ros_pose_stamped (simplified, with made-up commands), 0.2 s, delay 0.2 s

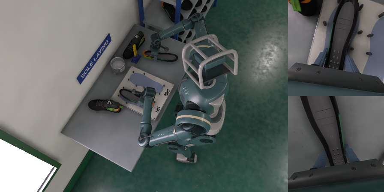R 388 -387 17, -1 -1 -100, 1 100 -1, 52. L 414 4 31, 37 -7 -93, -20 -98 -1, 51. Base. Camera 110 713 1715, 15 -40 -90, -97 -24 -6
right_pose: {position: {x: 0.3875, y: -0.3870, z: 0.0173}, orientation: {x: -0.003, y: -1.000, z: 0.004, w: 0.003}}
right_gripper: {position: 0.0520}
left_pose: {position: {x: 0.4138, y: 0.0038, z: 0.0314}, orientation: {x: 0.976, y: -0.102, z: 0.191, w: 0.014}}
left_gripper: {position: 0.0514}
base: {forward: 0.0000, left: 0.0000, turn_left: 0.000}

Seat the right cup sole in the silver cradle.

right_pose: {position: {x: 0.3878, y: -0.3866, z: 0.0410}, orientation: {x: -0.003, y: -1.000, z: 0.004, w: 0.003}}
right_gripper: {position: 0.0438}
left_pose: {position: {x: 0.4138, y: 0.0038, z: 0.0296}, orientation: {x: 0.977, y: -0.103, z: 0.189, w: 0.011}}
left_gripper: {position: 0.0896}
base: {forward: 0.0001, left: 0.0000, turn_left: 0.000}
